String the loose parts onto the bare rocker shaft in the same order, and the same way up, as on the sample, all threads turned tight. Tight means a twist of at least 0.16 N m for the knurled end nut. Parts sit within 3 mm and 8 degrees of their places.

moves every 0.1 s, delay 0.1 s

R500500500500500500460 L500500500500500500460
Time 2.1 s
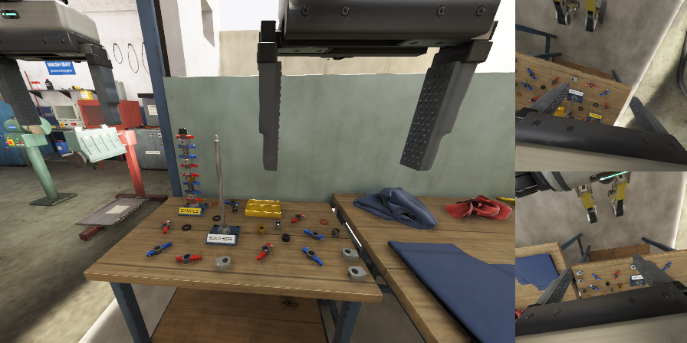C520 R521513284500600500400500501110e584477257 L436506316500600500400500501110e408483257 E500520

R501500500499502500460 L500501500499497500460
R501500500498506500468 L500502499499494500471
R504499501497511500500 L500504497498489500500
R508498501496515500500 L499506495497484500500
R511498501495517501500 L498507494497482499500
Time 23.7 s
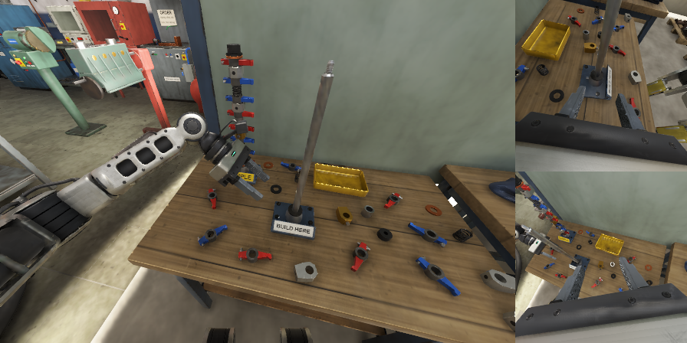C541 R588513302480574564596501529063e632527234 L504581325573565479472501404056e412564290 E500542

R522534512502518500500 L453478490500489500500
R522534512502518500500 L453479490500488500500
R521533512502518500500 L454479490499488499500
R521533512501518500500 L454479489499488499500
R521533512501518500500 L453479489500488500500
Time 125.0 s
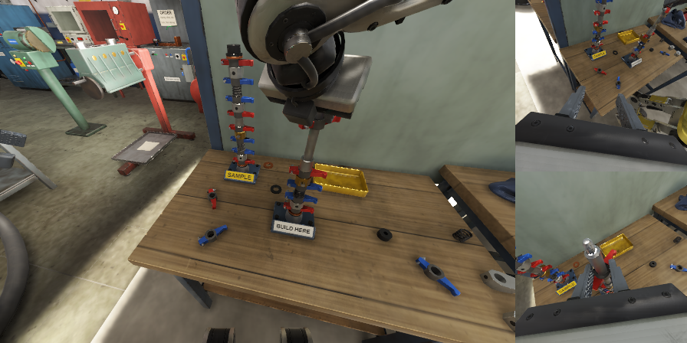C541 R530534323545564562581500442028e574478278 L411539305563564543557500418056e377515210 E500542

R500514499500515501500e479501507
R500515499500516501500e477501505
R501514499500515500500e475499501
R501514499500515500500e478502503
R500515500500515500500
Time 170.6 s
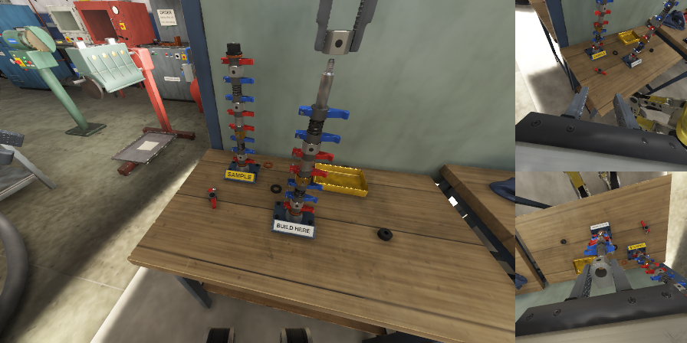C541 R530510321500600500402500521033e581479277 L411538305563564544557500418046e376518211 E500542

hold
R500506500
R500513500
R501516500
R501518500
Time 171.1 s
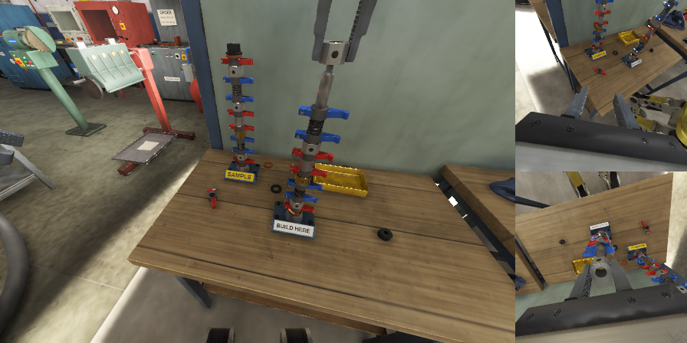C541 R529513321500600500402500521033e582480278 L411538305563564543557500418046e376518211 E500542

R500523500
R501528500
R501526500e507506502
R501520500500500500517e505504501
R500511500e503502501
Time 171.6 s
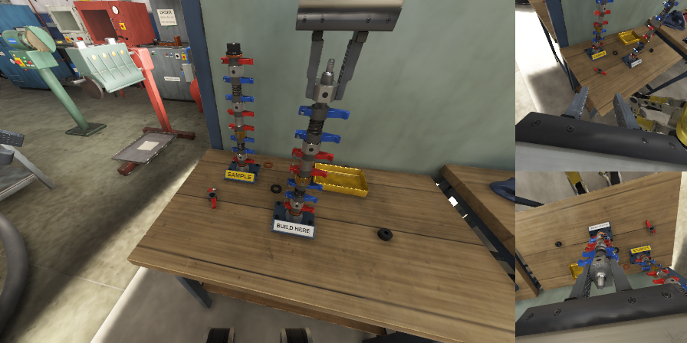C541 R530526321500600500402500521038e586484279 L411538305563564543557500418046e376518211 E500542

R500504500
hold
hold
hold
R500488500 L502502502500504501506
R500475500500501500500 L505505504499509502500
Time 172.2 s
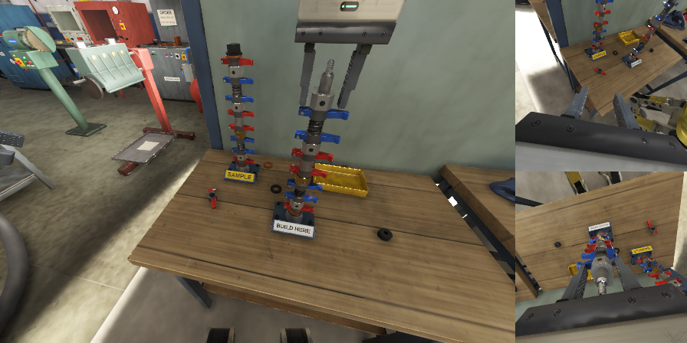C541 R530528321500600500402500521050e587485280 L411538306563564543556500417046e376518211 E500542

R501465501498505500500 L511511509498513503500
R503462502497510501500 L516516514498516504500
R505470504496514502500e487491496 L520520517498518504500
R507481505495517502500 L521522517498519505500
R509490505495518502500 L522522518499519505500
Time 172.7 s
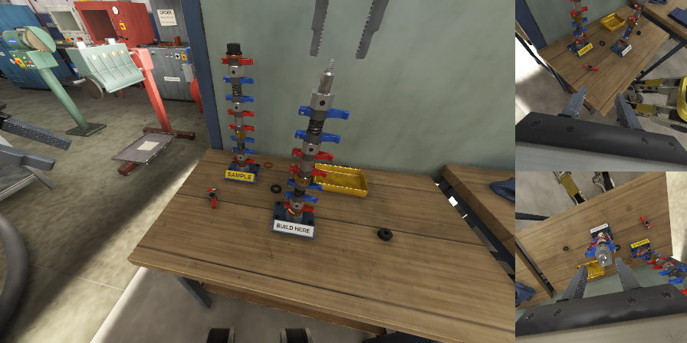C541 R531510323497600495407499538050e582480278 L419546312568570522531500405052e372526229 E500542

R511494506496518502500 L523522519499518505500
R512497505496519502500 L522521518500518505500
R513500504496518502500 L522521517500518505500
R514502504496518503500 L522522517500518505500
R515503503496518504500 L521521517501518505500
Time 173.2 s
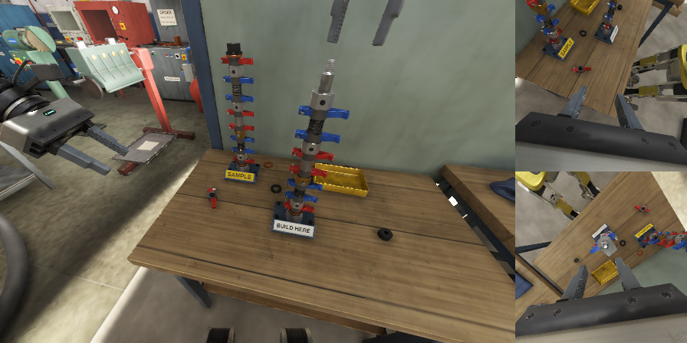C541 R538508325491599489426500567050e583481278 L432558322565576497496500400052e377542257 E500542

R516505502497518505500 L521521517501518505500
R517506501497518505500e519503492 L521521517501518505500
R519508499496517505500 L521521517502518505500
R520510497496517506500 L521521517502518505500e525501531
R522511495497517507500 L522521517502518504500e525496529
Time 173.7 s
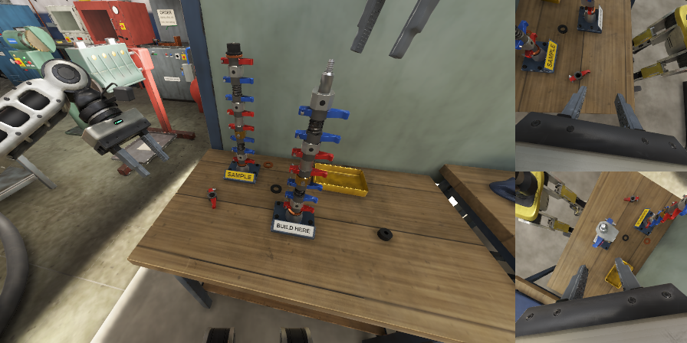C541 R547512325477597488453500588050e592484275 L443570331553582478461500408052e390549278 E500542

R524512493497517508500 L522521518503518504500e526495527
R525514491497516508500 L522523517503518504500e528495526
R526515490498516509500 L522524517503518504500e529495523
R528516488498516509500 L522527515504518504500
R529517487498516510500 L523531512504518504500
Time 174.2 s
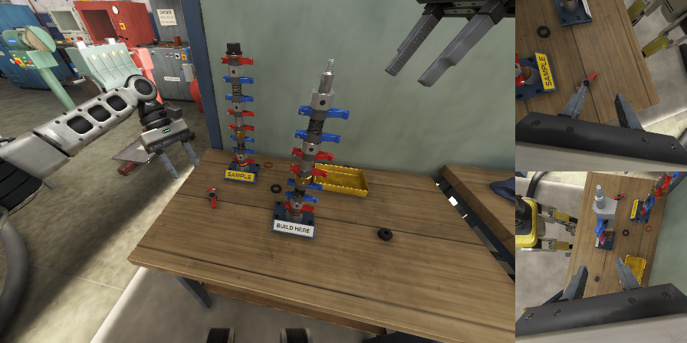C541 R561519321459591493483500599050e610492264 L455582340536587466432500427052e405546293 E500542

R528517486499516510500 L522537507504517503500
R528516485500516510500 L520541502504515502500
R527515485500515510500 L514534497503511502500
R526515486501515509500 L509524495502506501500
R526514486502516509500 L504512496
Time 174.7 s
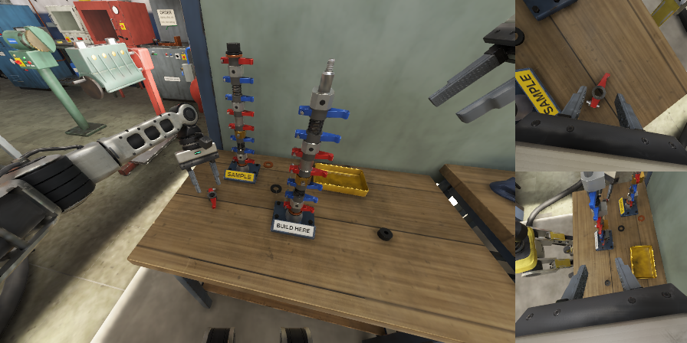C541 R576528313442581508513500599050e627510247 L465601342522590463415499448052e419552299 E500542

R525513486502516509500
R525512487502516508500
R523512489502517508500
R521511491503516508500e499539474
R518510493503515507500
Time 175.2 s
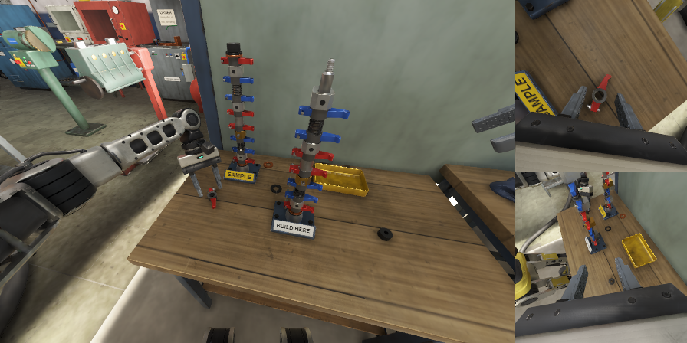C541 R589535306436570531544500590050e632536231 L466603341522590464414500448052e419553298 E500542

R512507496503512505500
R506504499502508503500
R503502500501504501500
hold
hold
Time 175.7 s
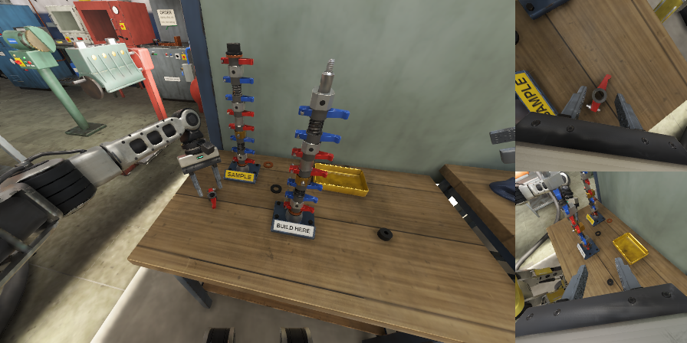C541 R594538304438564545558500581050e630547223 L466603341522590464414500448052e419553298 E500542

hold
L500508501
L500516501
L500518500
L500515500
L500509500
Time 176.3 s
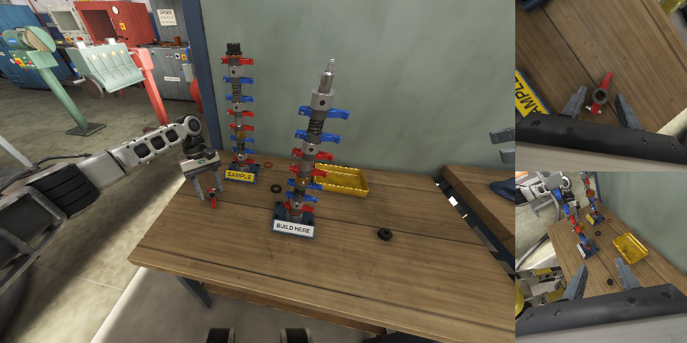C541 R594538304438564545558500582050e630547223 L466608341522590463414500448052e420555298 E500542

hold
hold
L500500500500500500460
L500500500500500500460
L500500500500500500460
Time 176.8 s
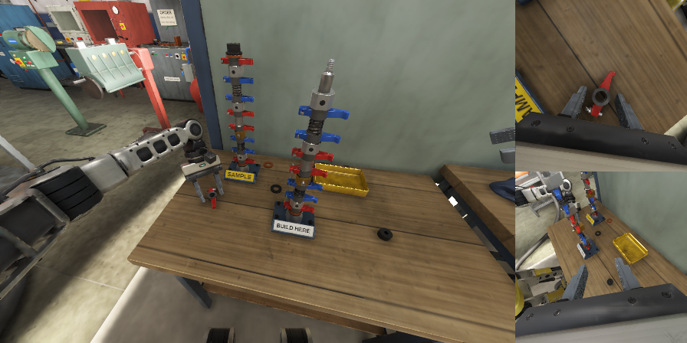C541 R594538304438564545558500582050e630547223 L466611342522590463414500448052e421556298 E500542

L500500500500500500471
L500498500
L501487500
L501473500501498500500
R500500500 L503459499500496500500e491481502
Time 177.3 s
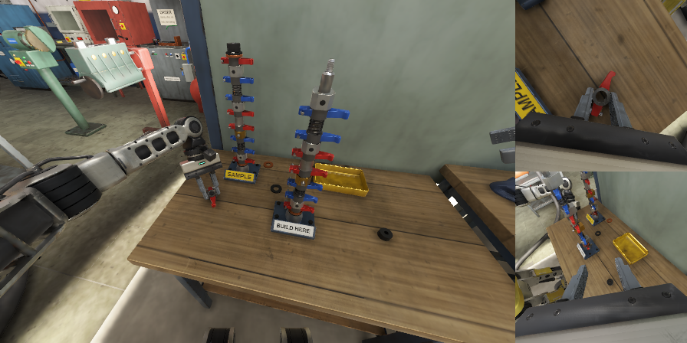C541 R594538304438564545558500582050e630547223 L466607341522591464415500448029e420556298 E500542

L506450498500495500500
L509446497500494500500
L513446496500492500500e497475504
L517447494499490500500e498470504
L521449492499489500500
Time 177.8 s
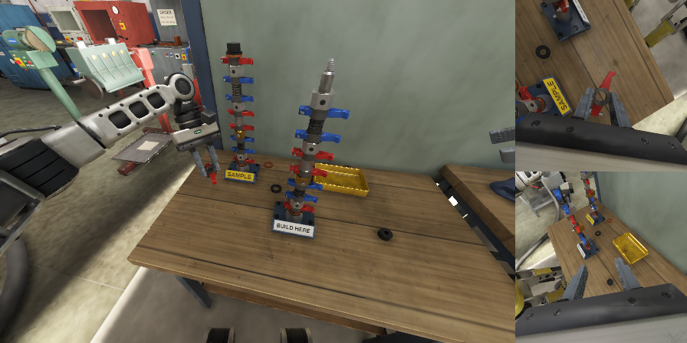C541 R594538304438564545558500582050e630547223 L471579340526591468422500438029e416544299 E500542

L524451491500487500500e502474503
Re500499500 L526452491500486500500e503471502
L527452491500486499500e507473503
L528452491500485499500e511476504
L527452491500485500500e513475503
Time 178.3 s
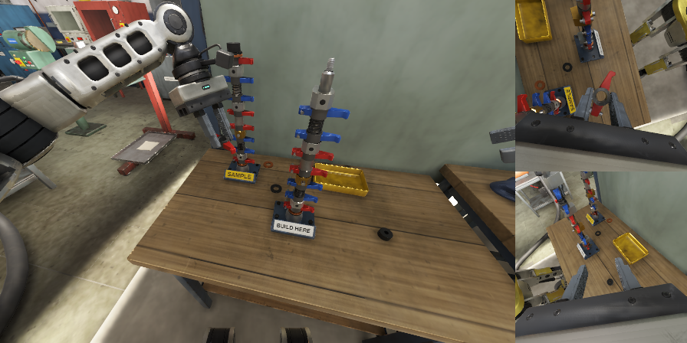C541 R594538304438564544558500582050e630547223 L485552335534591475440500420029e418529301 E500542

L527452491500485500500e513474501
L527453491499485499500e515471500
L527453491500485500500e518470499
L528453491500485500500e521471498
L529454491500486500500e524470496
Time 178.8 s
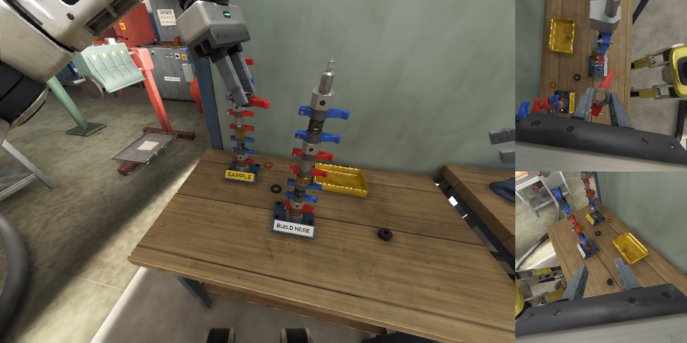C541 R594538304438564545558500582050e630547223 L500527330539591485465500406029e426514301 E500542

L533457490500486500500
L538463489500486500500
L543475489500488499500
L546488489501490499500
L537498492501493500500
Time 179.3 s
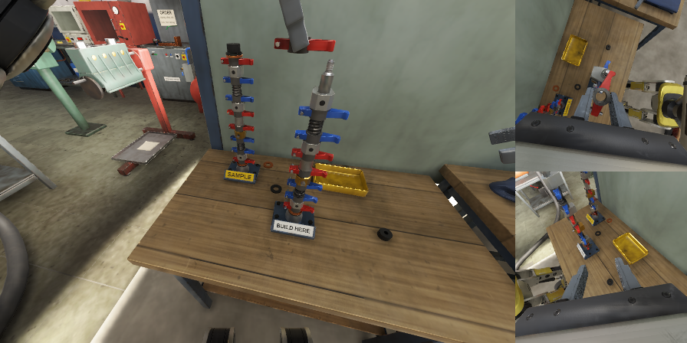C541 R594538304438564545558500582050e630547223 L520508324542591495490500401029e443499298 E500542

L525503495500497500500
L512503498500499499500
hold
hold
hold
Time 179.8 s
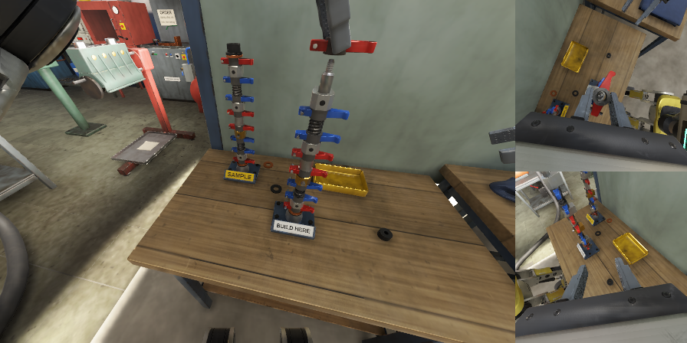C541 R594538304438564545558500582050e630547223 L530508321542591498495500400029e451497297 E500542

L500506500
L499511500
L499513501
L499513501e494505503
L500514500e495505503
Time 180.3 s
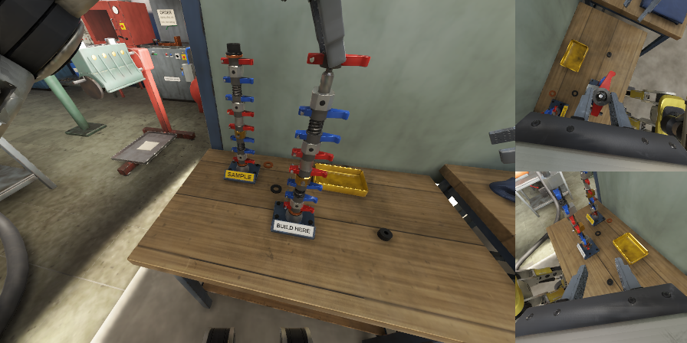C541 R594538304438564545558500582050e630547223 L530513322542591498494500400029e449500299 E500542

L500515500e494507503
L500515500e494507503
L500513500500500500517
L500508499
L500503500
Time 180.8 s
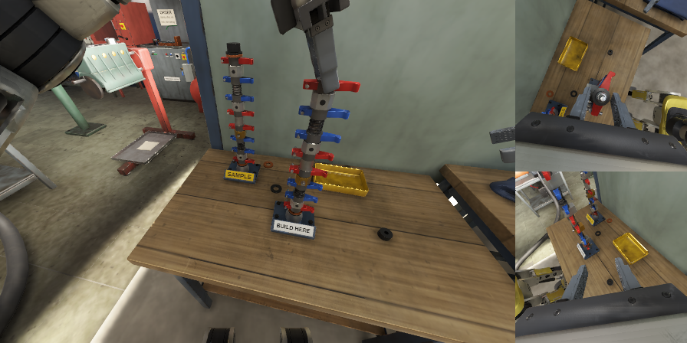C541 R594538304438564545558500582050e630547223 L530521322542591498494500400046e446503300 E500542

hold
hold
hold
R493505507500499500512 L495490500
R485510516 L489479501
R476515524500499500500 L480469501500498499500
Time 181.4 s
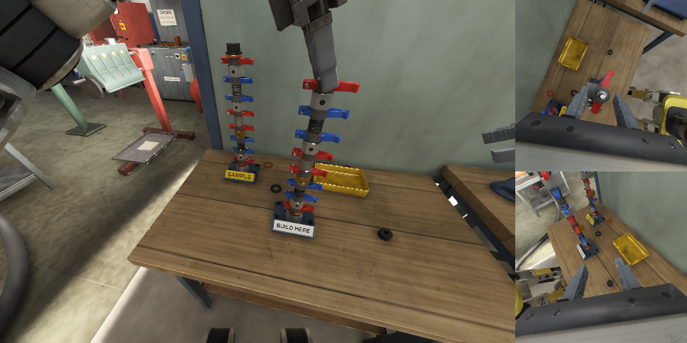C541 R592539306437564544557500582050e630546223 L528518322542591498494500400046e446503300 E500542

R470519530500498500500 L472466499499496497500
R468521532 L461477497500494496500
R467521533500499500500 L453492495500493496500
R467521533500499500500 L451503493500493495500e445513492
R467521534501499500500 L451510493500493495500e444517488
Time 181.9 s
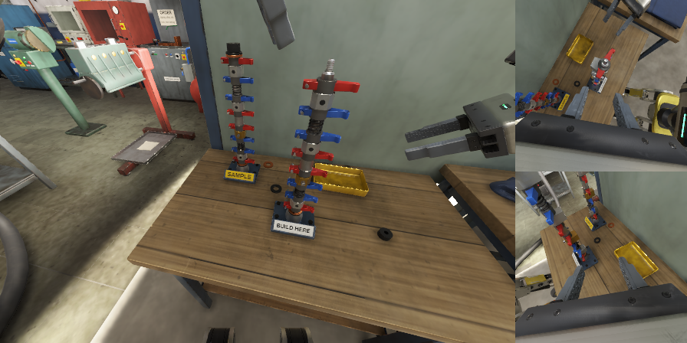C541 R575550323436565542555500584062e632534232 L509507320548588502504500400046e431500297 E500542

R467521534501499500500 L452514493500493495500
R467522534500498500500e489477542 L452515492500493496500
R467522534 L452515492500493496500
R467521533501499501500 L453515492500492495500
R467521533501499501500 L453516493500492495500
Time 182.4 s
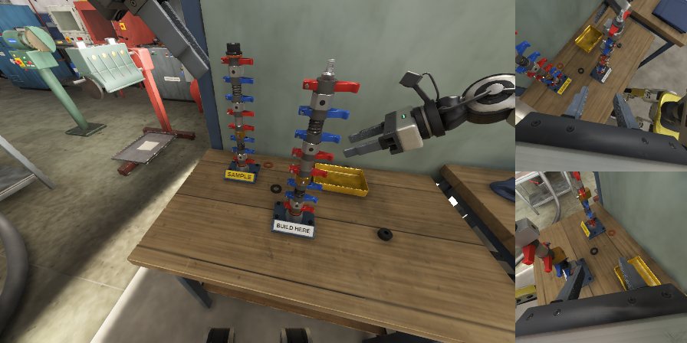C541 R557562342435565540552500585062e627520254 L482515316555583511518500402046e402512288 E500542

R467521534501499500500 L452516492501493496500
R467521534500499500500 L452516492501493496500
R466520534500499500500 L453516492501492495500
R466521534501499500500 L453515492501492495500
R467521534501499500500 L452515492502493496500
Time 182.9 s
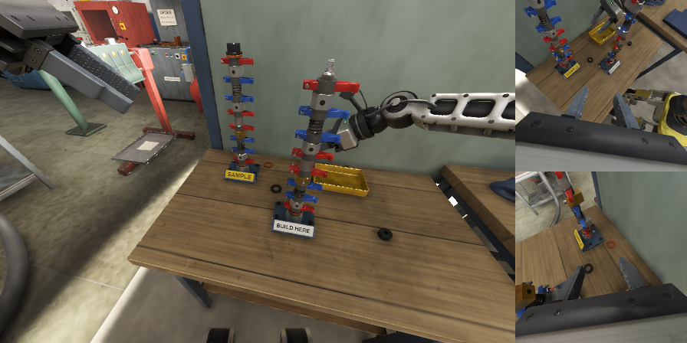C541 R539574360434565538550500587062e614520278 L456524312561576521533500406046e381524266 E500542

R468522533500499500500 L452516493502493496500
R467524532500499500500 L452516493502493496500
R467526531501499501500 L452515492502492496500
R469529529501499500500 L453515492502492496500
R472532526500499500500 L454515492502492495500e501502453
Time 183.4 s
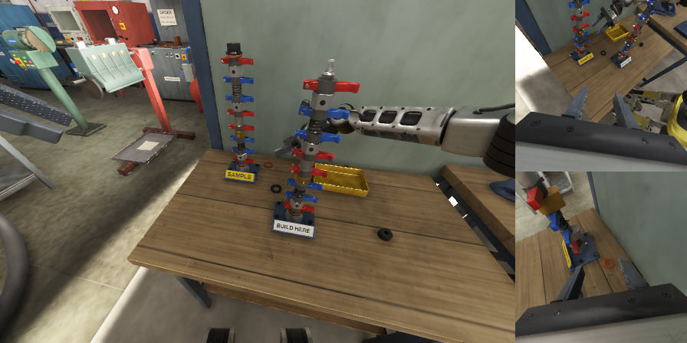C541 R522588378432564536547500588062e594531296 L429532308563570533546500411046e372530235 E500542

R475533521 L456515493502493495500
R482529514 L467511495502494497500
R489520508501500500500 L480507497501495498500
R496510504 L491503498501497499500
hold
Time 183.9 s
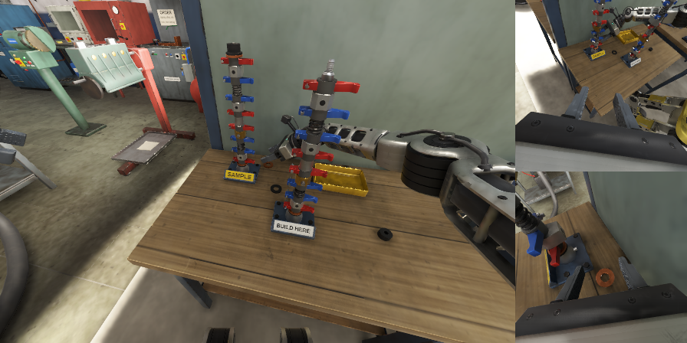C541 R512602386432564535546500589062e575545302 L412538306563564543556500417046e374531216 E500542

L500500500
hold
R500501500
R501509499
R502517498
R502519498
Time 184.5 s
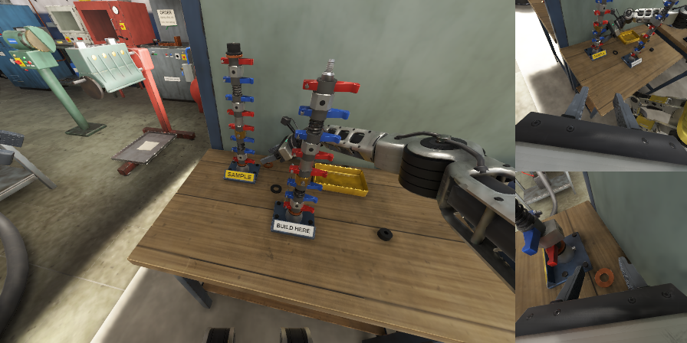C541 R512604386432564536546500589062e575547302 L411538305563564543557500418046e374531215 E500542

R501517499
R500510500
R500504500
hold
R500501500500500500460
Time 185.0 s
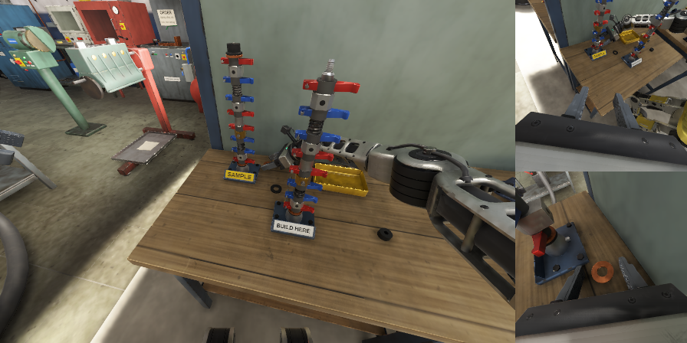C541 R513611385432564536546500589062e573551302 L411538305563564543557500418046e374531215 E500542

R500501500500500500460
R501501501500500500460
R501501501500500500490
R500499500500500500490
R500490499500500500490
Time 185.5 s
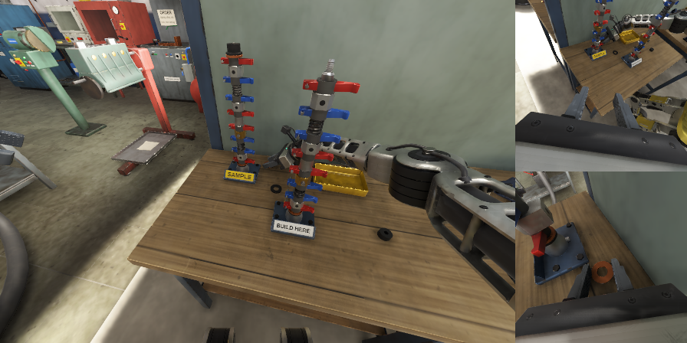C541 R513611385432564536546500589037e572551302 L411538306563564543557500418046e374531215 E500542

R500477499
R502462498e516471503
R502454495e520463499
R504450492
R505450489
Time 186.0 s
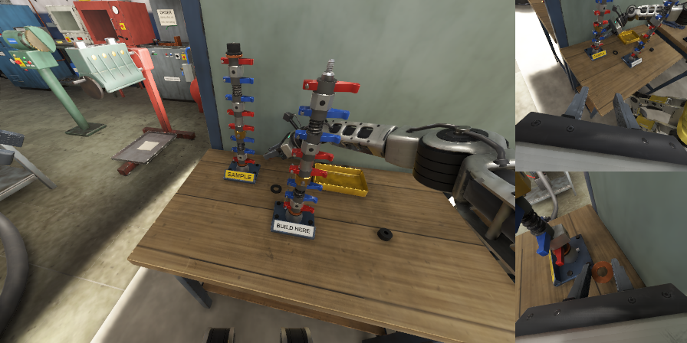C541 R513596384432564536547500589037e580540302 L411538306563564543557500418046e374531215 E500542

R507451486
R508453483500499500500
R509454479
R510455477499499500500
R511456476e519469481
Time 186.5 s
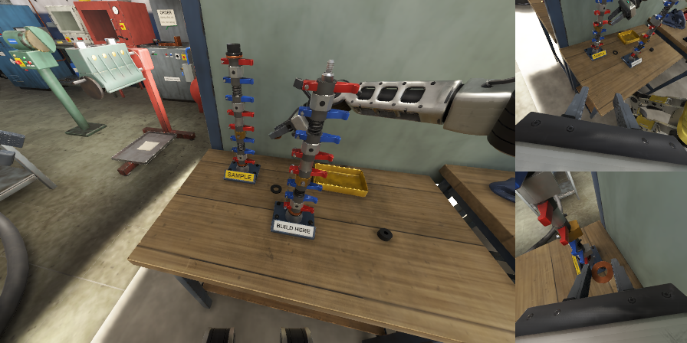C541 R517570376432564536546500589037e592521296 L411538305563564543557500417046e374531215 E500542

R512457476500499500500e518470479
R512457476e518475478
R512457475500499500500
R512457475
R512457475499499500500
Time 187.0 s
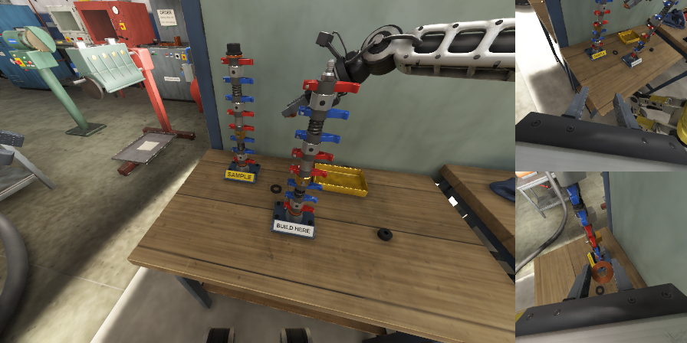C541 R524546362432564535545500589037e603506284 L411538305563564543556500417046e374531215 E500542

R512457475
R512457475500499500500
R512457474e510486478
R511459472500499500500e508486478
R508462469
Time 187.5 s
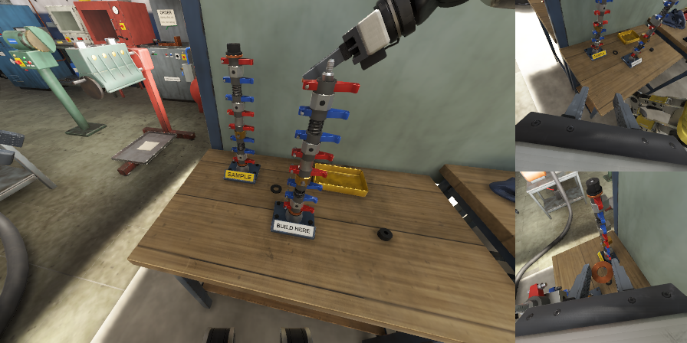C541 R530522348431564534544500590037e610498271 L411538305563564543556500417046e374531215 E500542

R504467465
R497478460500499500500
R490490459
R489499468
R491504479
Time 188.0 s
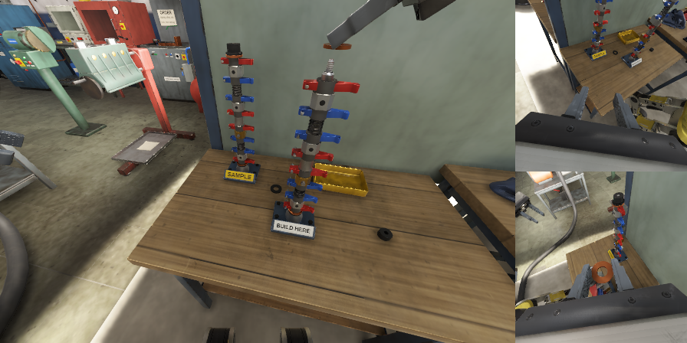C541 R530507328431564533543499590037e615495259 L411538305563564543557500417046e374531215 E500542

R495504490
hold
hold
hold
hold
R499505500e500498498
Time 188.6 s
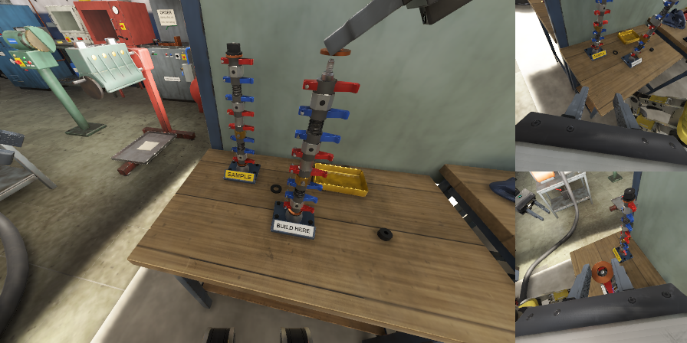C541 R528508322431564533543500590037e616495257 L411538305563564543557500418046e374531215 E500542

R499510500
R500513500
R500514500
R500512500
R500510500500500500519
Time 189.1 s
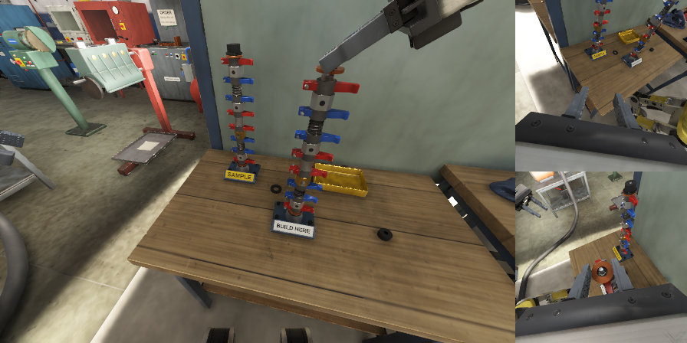C541 R527514322431564533543500590037e617496257 L411538305563564543557500418046e374531215 E500542

R500506500
hold
hold
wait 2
R508493496
R518486493500499500506
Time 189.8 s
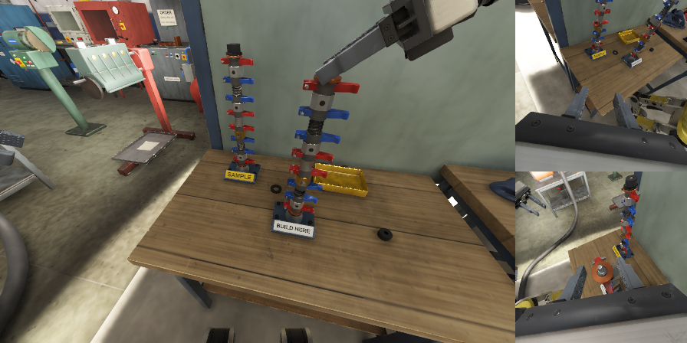C541 R527516322431564533543500590056e618497257 L411538305563564543557500418046e374531215 E500542

R529489494500495501500
R535499499500490502500
R536516507501487503500
R532530514501485503500e508523503
R525539520500486503500e502516510
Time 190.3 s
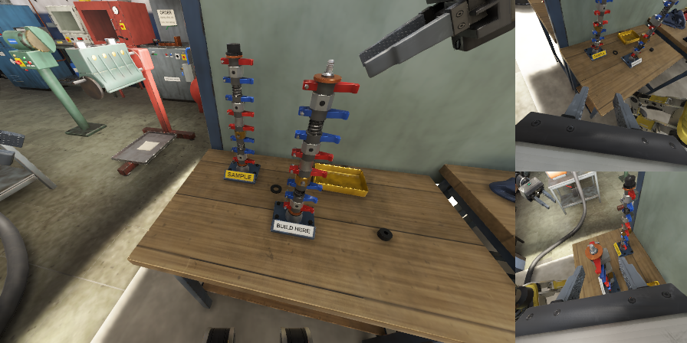C541 R543515321425562525531500595062e624507253 L411538305563564543557500418046e374531215 E500542

R517541524501487503500e497512518
R508543526501489501500e493509523
R500544527500492500500e489507528
R493544527500494500500e486506530
R487544526500495499500
